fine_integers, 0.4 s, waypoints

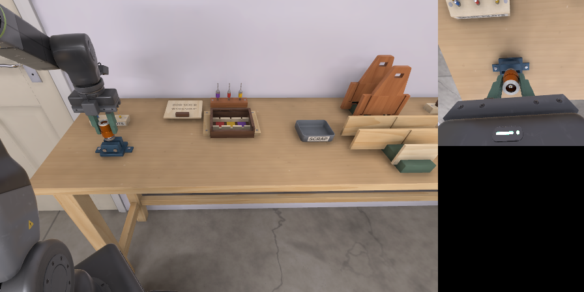R 425 -262 945, 0 0 -100, -63 -78 0, 34. Base. Camera -192 -136 1362, 54 -51 -67, -68 -73 1
42450,-26154,94545,-29601,10496,3,3383,0,0,0

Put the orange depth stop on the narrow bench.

42430,-26192,99488,-27029,16052,-82,2265,9,2,0
